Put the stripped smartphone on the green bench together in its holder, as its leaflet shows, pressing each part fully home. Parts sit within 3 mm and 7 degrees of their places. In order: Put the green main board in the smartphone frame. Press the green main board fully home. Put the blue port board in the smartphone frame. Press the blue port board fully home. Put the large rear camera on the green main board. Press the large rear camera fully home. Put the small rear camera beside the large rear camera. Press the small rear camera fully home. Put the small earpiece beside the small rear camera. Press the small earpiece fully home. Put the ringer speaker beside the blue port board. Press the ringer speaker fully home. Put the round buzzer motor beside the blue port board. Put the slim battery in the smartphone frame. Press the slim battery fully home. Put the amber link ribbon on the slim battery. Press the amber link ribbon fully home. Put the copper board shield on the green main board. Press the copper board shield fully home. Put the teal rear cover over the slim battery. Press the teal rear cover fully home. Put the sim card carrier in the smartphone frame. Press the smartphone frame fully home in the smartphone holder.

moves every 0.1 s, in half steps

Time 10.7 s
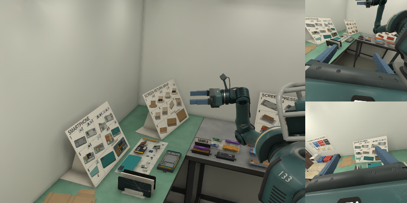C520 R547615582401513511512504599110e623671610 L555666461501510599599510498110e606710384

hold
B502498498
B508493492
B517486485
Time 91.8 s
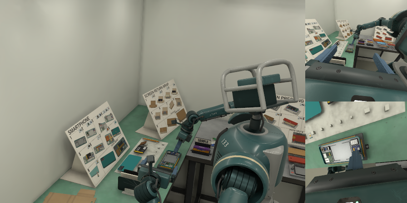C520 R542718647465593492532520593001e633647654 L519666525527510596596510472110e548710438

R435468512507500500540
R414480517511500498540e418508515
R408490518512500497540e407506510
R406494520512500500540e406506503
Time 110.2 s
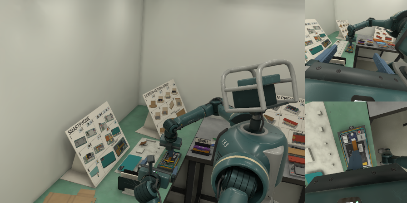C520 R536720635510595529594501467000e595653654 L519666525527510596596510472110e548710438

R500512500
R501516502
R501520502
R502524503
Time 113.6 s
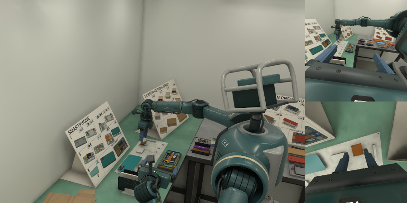C520 R497718675492600504536499593046e569654642 L519666525527510596596510472110e548710438

R495518508500492500500
R498510504
hold
R500502500
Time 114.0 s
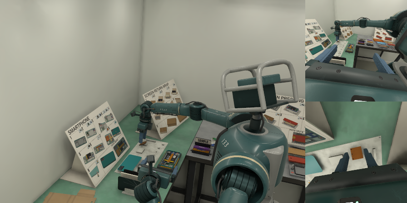C520 R496721676492600504533499595046e567656640 L519666525527510596596510472110e548710438

hold
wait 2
R500508500
R500516500497500499500
R500518500
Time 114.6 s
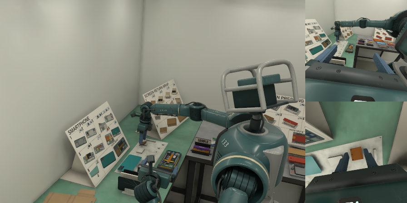C520 R496723676492600503533500595046e566657639 L519666525527510596596510472110e548710438

R500514500
R500508500
R500506500
hold
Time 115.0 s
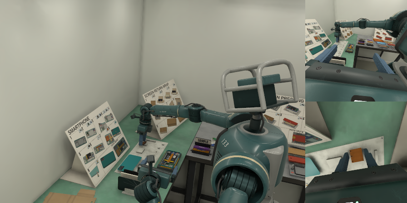C520 R496725676492600503533500595046e565658639 L519666525527510596596510472110e548710438

hold
R500500500500500500496
hold
hold
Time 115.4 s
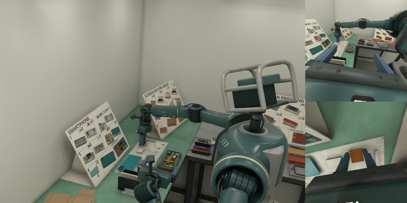C520 R496725676492600503533500595042e565658638 L519666525527510596596510472110e548710438

R500500500500500500496
hold
R500500500500500500496
hold
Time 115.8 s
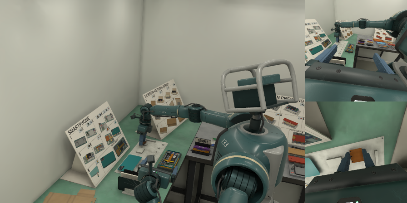C520 R496725676492600503533500595037e565658638 L519666525527510596596510472110e548710438

R500500500500500500496
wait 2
R502478496501500502500
R505458490
R516454476501500506500
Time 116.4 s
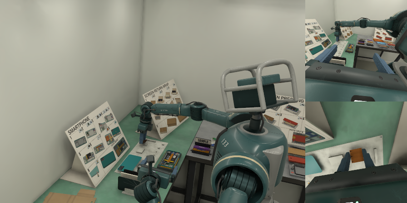C520 R497721675491600503533500595037e569655642 L519666525527510596596510472110e548710438

R525464461501500509500
R534470451502500511500
R540476438501500513500
R547484427502500515500
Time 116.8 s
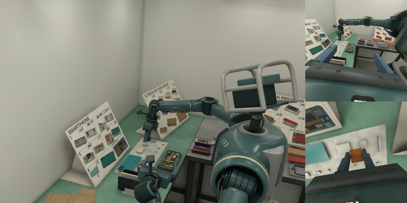C520 R503714664483598506533500595037e586651651 L519666525527510596596510472110e548710438

R553490418501500518500
R555494413501500518500
R556498412501500518500
R556502412503500517500
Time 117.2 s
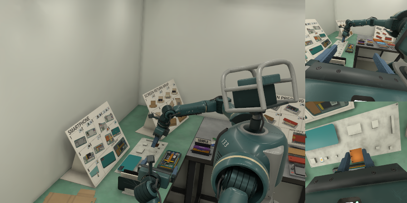C520 R515712646470595509533502594037e604651656 L519666525527510596596510472110e548710438

R556504412503500517500
R555506413501500518500
R551508415503500520500e536498501
R548512421503500517500
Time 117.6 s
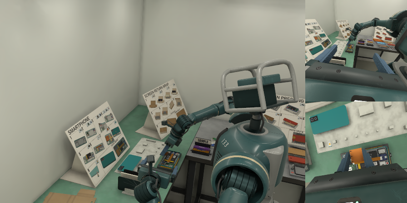C520 R525713630459590511533503594037e614651657 L519666525527510596596510472110e548710438

R536516440501500513500
R525522461500500507500
R514520480
R503512493
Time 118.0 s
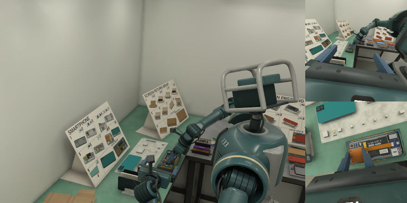C520 R532717618451586513533504594037e615652656 L519666525527510596596510472110e548710438

R499504498500500500500
R500502500
hold
hold
hold
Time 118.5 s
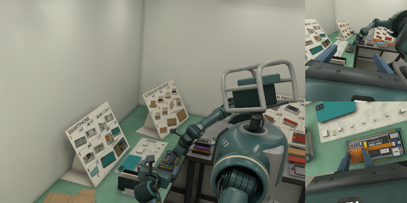C520 R532718618451586513533504594037e615653656 L519666525527510596596510472110e548710438

R498506501
R498510501
R500512500
R500510500
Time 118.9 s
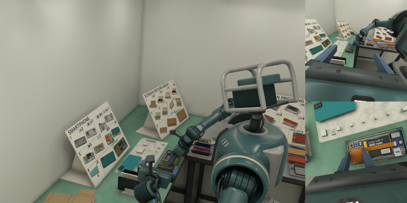C520 R532720618451586513532504594037e615653656 L519666525527510596596510472110e548710438

R500506500
R500504500
hold
R500502500500500500510
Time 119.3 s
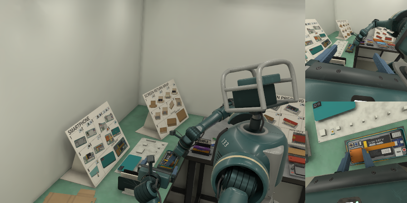C520 R532721618451586513533504594037e614654656 L519666525527510596596510472110e548710438

R500500500500500500505
hold
R500496500
R501492502
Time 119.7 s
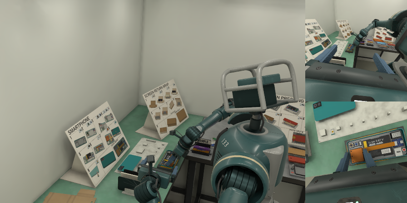C520 R532720618451586513532504594042e614654656 L519666525527510596596510472110e548710438

R501492502
hold
hold
hold
R498502501499500487500
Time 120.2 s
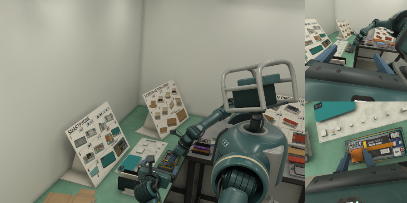C520 R532719618451586513533504594042e615653656 L519666525527510596596510472110e548710438

R497502502496500474500
R494502501496500470500
R497502499497498472500
R499500498499498482500
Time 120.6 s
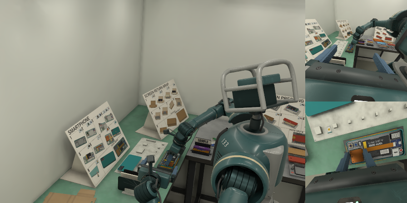C520 R531720618469595510533501595042e607653656 L519666525527510596596510472110e548710438

hold
hold
R500500500500500500473
hold
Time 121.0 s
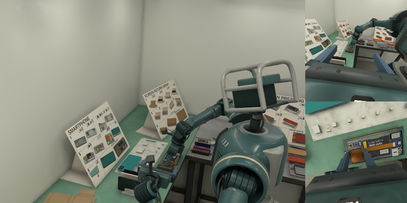C520 R531720618472596510532500595037e606653656 L519666525527510596596510472110e548710438

hold
hold
hold
hold
R500502500
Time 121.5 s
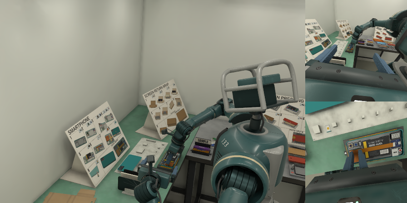C520 R531720618472595510532500595015e605653656 L519666525527510596596510472110e548710438

R500504500
R500508500
R500512500
R498516501
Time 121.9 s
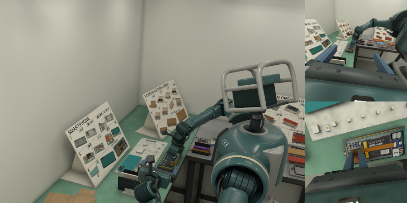C520 R531721618472595510532500595015e605653656 L519666525527510596596510472110e548710438

R498522501
R498526501
R497528502
hold
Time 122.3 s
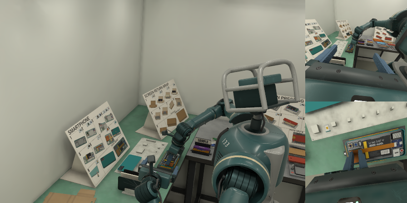C520 R531721618471595510532500595015e605654656 L519666525527510596595510472110e549710438

R497530502
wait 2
R498506501e495496499
R498486501499504498540e498490501
R485472502500516500540e486492499
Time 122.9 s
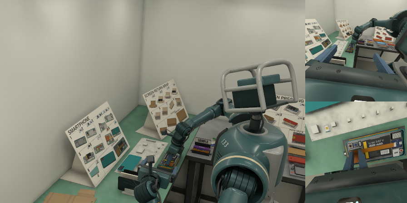C520 R531720618473596510533500594017e605653656 L519666525527510596596510472110e548710438

R473466505501526502540e470488497
R463476508501534502540e458494493
R461486510501536502540
R461492510503538501540
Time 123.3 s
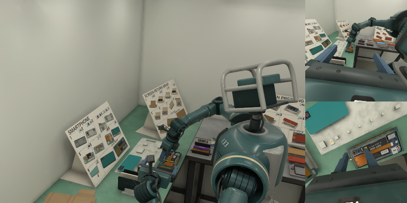C520 R524715620475595516554500584053e597652655 L519666525527510596596510472110e548710438

R461494510503538501532
R460496508501536502500
R463498508501536502500
R463498508502536499500
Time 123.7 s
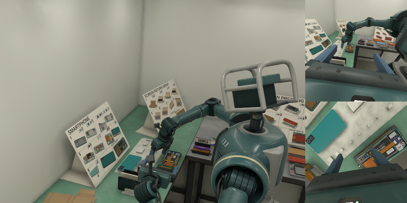C520 R516714622480595524576499565085e587653652 L519666525527510596596510472110e548710438

R463498508502536499500
R460500508501536502500
R461500510501538502500
R463500508503538501500
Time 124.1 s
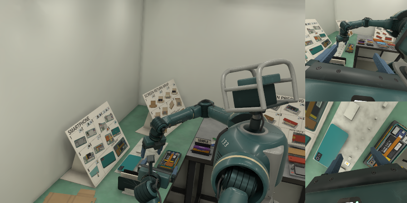C520 R507714624488595529591499541085e577654647 L519666525527510596596510472110e548710438

R463500508503536501500e456500473
R463502508501536502500e458496474
R461502510501536502500
R460502508501536502500
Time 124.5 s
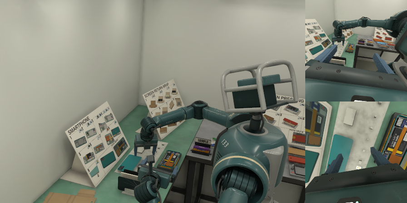C520 R500714625495595532598499518085e568654641 L519666525527510596596510472110e548710438

R462502507503536501500
R463504508503536501500
R461504510501536502500
R463506508501534502500
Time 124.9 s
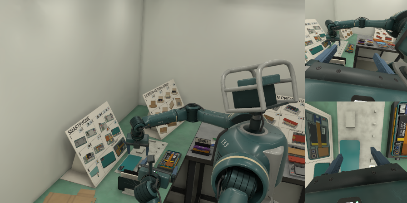C520 R492715627504594533600499490085e558656633 L519666525527510596596510472110e548710438

R466508506501532502500
R475512506501524502500
R483514503503516501500
R492510502
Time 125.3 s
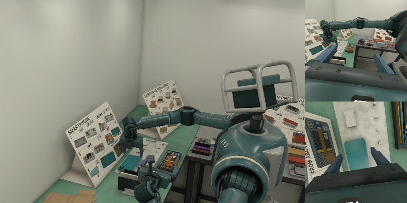C520 R485717629511594532595500468085e552657625 L519666525527510596596510472110e548710438

R498506501500502500500
R500504500
hold
hold
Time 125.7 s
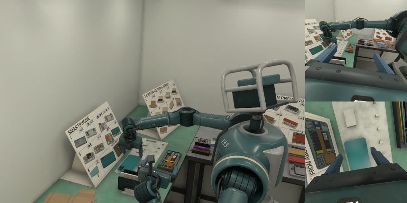C520 R485718629511594532594500467085e552657624 L519666525527510596596510472110e548710438

hold
hold
R497506490
R493510481
R492512475
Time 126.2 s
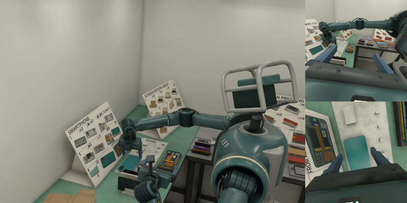C520 R484719627511594532595500467085e551658623 L519666525527510596596510472110e548710438

R493510476
R493510476
R494512478
R495518484
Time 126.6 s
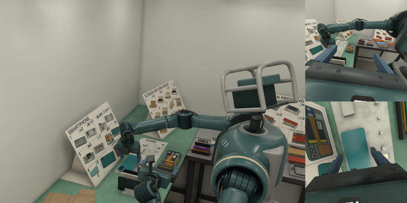C520 R482722622511594532595500467085e549659619 L519666525527510596596510472110e548710438

R498522497
R500518500
R500510500
hold
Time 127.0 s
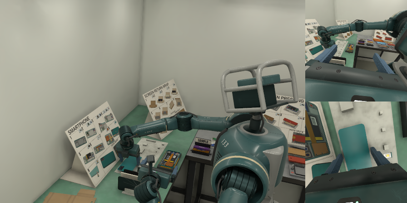C520 R482725621511594532595500467085e548661618 L519666525527510596596510472110e548710438

hold
R500500500500500500494
hold
R500500500500500500494
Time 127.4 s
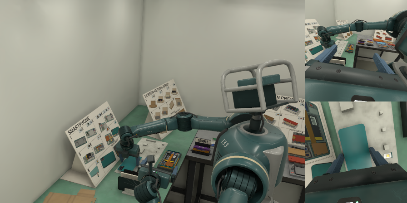C520 R482725621511594532595500467079e548661618 L519666525527510596596510472110e548710438

R500500500500500500494
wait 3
R500500500500500500496
hold
hold
R503478501
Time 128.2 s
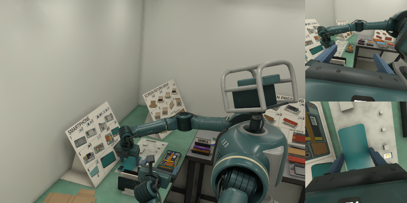C520 R482725621512594532595499467076e548661618 L519666525527510596596510472110e548710438

R511458503
R538452509
R566458516
R584468522
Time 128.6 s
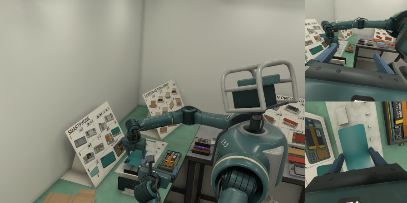C520 R492715623510594532595501468076e555657628 L519666525527510596596510472110e548710438

R593482523
R598492522
R601498523
R601502523
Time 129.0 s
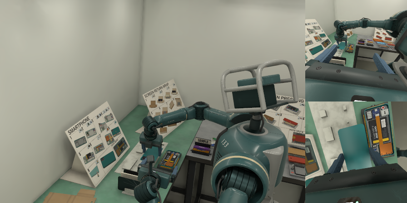C520 R513713628511594532595501468076e571656643 L519666525527510596596510472110e548710438

R598504522
R592508521
R584512519
R563518515
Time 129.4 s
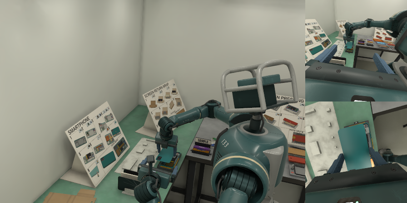C520 R532715632511594532595500468076e588656652 L519666525527510596596510472110e548710438

R538520509500500500500
R518516503
R505508501
R501504502
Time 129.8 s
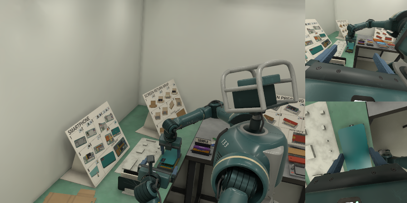C520 R536718633511594532595501468076e593657653 L519666525527510596596510472110e548710438

hold
R500502500
hold
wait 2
R500504500
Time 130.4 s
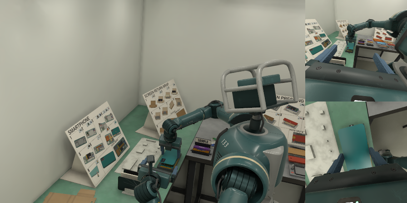C520 R536718633511594532595500468076e593657653 L519666525527510596596510472110e548710438

R500510500499500498500
R500512500
R500508500
R500504500
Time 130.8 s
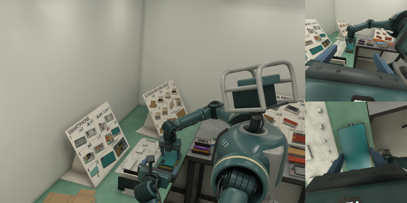C520 R536720633511594532595500468076e593657653 L519666525527510596596510472110e548710438

R500504500
hold
R500502500500500500510
R500500500500500500506
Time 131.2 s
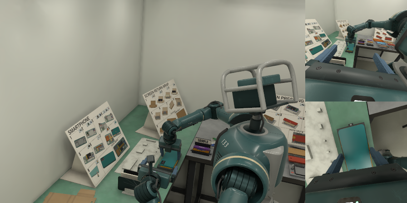C520 R536721633511594532595500468083e593658653 L519666525527510596596510472110e548710438

hold
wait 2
R500496500
R500492500
R500492500
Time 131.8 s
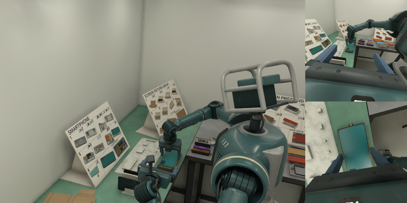C520 R536720633511594532595500468082e593657653 L519666525527510596596510472110e548710438

hold
hold
hold
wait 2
R499500503497500502500
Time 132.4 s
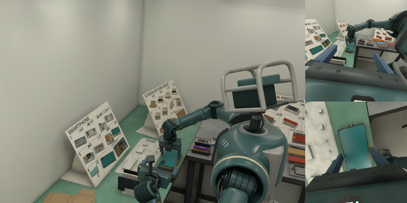C520 R536720633511594532595500468082e593657653 L519666525527510596596510472110e548710438

R500500504493500504460
R502500503495500503460
R501500502498500501462
hold
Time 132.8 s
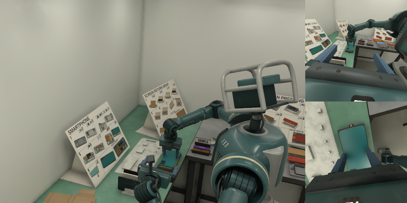C520 R536720634510595529595500468055e595657654 L519666525527510596596510472110e548710438

hold
hold
hold
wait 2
R500502500
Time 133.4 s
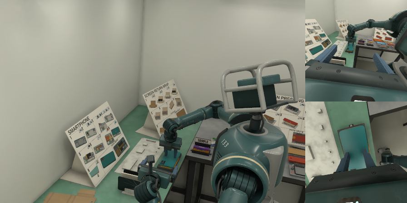C520 R536720634510595529595501467040e595657654 L519666525527510596596510472110e548710438

R500508500
R500514500e497498499
R501518502
R501524502499500498500
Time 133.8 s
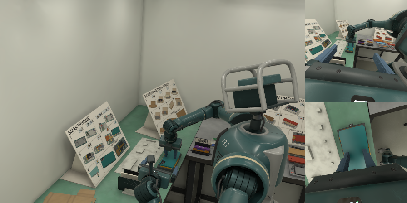C520 R536721634509595529595501467040e595656654 L519666525527510596595510472110e548710438

R502528503
R502530503
R503532505
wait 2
R502508503
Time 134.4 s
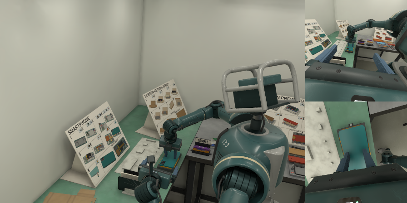C520 R536721634510595529595500467040e595657654 L519666525527510596596510472110e549710438

R499488498499498498485
R490474492496486498500
R481468481495472499500
R477478477493466497500
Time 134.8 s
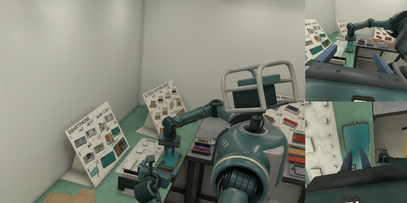C520 R533716631507596527598498481025e594656654 L519666525527510596596510472110e548710438

R475488478491464496500
R477494477491464496500
R477496477492464495500
R474496476492464495500
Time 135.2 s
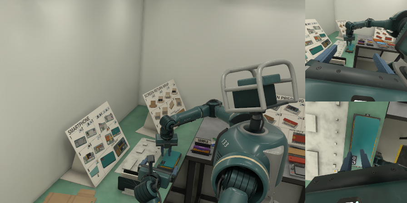C520 R528714626504597523599494509025e590655652 L519666525527510596596510472110e548710438

R474498476491464496500
R477498477492464498500
R477498477492464498500e482492494
R477500477492464495500
